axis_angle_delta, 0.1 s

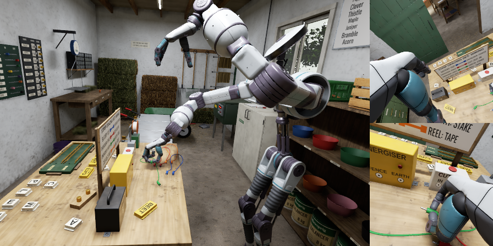R 770 -116 44, 9 25 -96, 94 -35 0, 0, tips 24 45 132, 27 69 135, 9 56 78. L 697 138 656, 0 0 -100, -100 0 0, 119, tips 21 14 152, 30 -130 154, 6 -130 154. Base. Camera 867 1074 643, -23 -94 -26, -97 23 6

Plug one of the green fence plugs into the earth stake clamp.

right position: -0.3 -2.1 -0.1; rotation: -0.06 0.04 -1.00 10.0; gripper: 0.1; thumb: 0.5 2.4 -1.4; index: 0.5 -2.2 -1.5; middle: 0.0 0.0 0.0
left position: 0.0 0.0 -0.1; rotation: 0.44 0.87 0.22 0.1
